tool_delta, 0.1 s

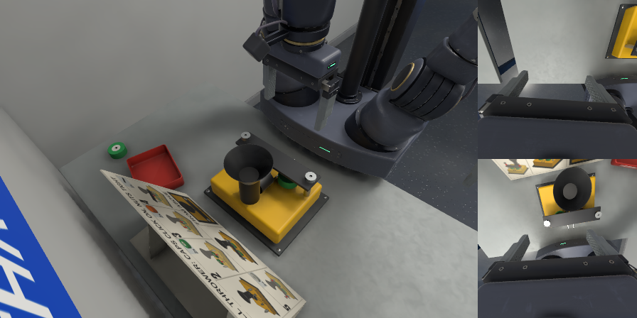R 83 323 395, 0 100 1, -66 -1 75, 110. L 372 351 199, 0 100 1, -66 0 75, 110. Base. Camera 676, -4 76 65, 100 5 0

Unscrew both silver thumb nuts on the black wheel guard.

R497527521500500535460 L505527508500500535460 B500500500
